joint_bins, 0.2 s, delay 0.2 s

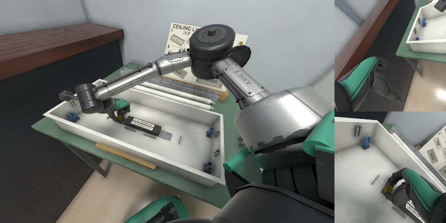R joints 112 19 -115 99 66 -87 124, 535 -63 23, 0 0 -100, 76 -65 0, 16, tips 13 31 124, 24 62 125, 6 63 125, -10 40 63, -21 39 57. L joints 29 45 3 132 45 -104 27, 461 285 141, 0 0 -100, -100 0 0, 96, tips 15 12 123, 21 -106 124, 4 -106 125, -13 -107 122, -28 -104 102. Torso joints 199. Base. Head -32 37. Camera 152 -46 427, 56 -42 -72, -52 -85 9

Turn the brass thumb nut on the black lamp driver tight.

124 121 131 117 136 116 141 0 130 132 125 128 126 127 127 126 126 128 128 127 128 128 127 128 128 128 128 128 128 128 255 128 128 128 128 128 128 128 128 128 128 128 128 128 128 128 128 128 128 128 128 128
